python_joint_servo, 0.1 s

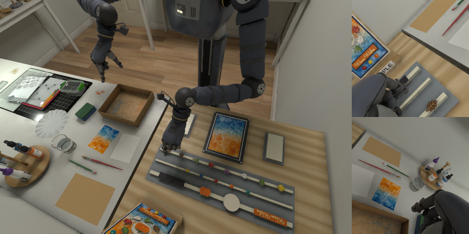R joints 78 53 -80 129 49 -86 75, 481 -167 242, 0 0 -100, 100 0 0, 65, tips 15 -8 124, 15 99 126, 6 44 74, -10 40 66, -21 39 59. L joints 19 26 -27 107 12 -80 36, 544 202 71, 0 0 -100, -100 -8 0, 66, tips 15 8 124, 15 -102 125, 6 -44 74, -10 -40 66, -21 -39 59. Torso joints 718. Base. Camera 726 445 705, -39 -41 -83, -60 79 -11
right.servo_j([1.358, 0.922, -1.390, 2.259, 0.856, -1.493, 1.315])
right.gripper.move(0.065)
right.move_thumb(0.015, -0.008, 0.124)
right.move_index(0.015, 0.099, 0.126)
right.move_middle(0.006, 0.044, 0.074)
right.move_ring(-0.010, 0.040, 0.066)
right.move_little(-0.021, 0.039, 0.059)
left.servo_j([0.335, 0.457, -0.471, 1.861, 0.202, -1.402, 0.629])
left.gripper.move(0.066)
left.move_thumb(0.015, 0.008, 0.124)
left.move_index(0.015, -0.102, 0.125)
left.move_middle(0.006, -0.044, 0.074)
left.move_ring(-0.010, -0.040, 0.066)
left.move_little(-0.021, -0.039, 0.059)
torso.move(0.718)
base.move(0.000, 0.000, 0.000)

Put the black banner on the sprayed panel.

right.servo_j([1.358, 0.922, -1.390, 2.258, 0.856, -1.492, 1.314])
right.move_index(0.015, 0.103, 0.124)
right.move_ring(-0.010, 0.040, 0.065)
left.servo_j([0.351, 0.451, -0.466, 1.819, 0.201, -1.386, 0.627])
left.gripper.move(0.054)
left.move_thumb(0.015, -0.004, 0.125)
left.move_index(0.015, -0.090, 0.126)
left.move_middle(0.006, -0.044, 0.073)
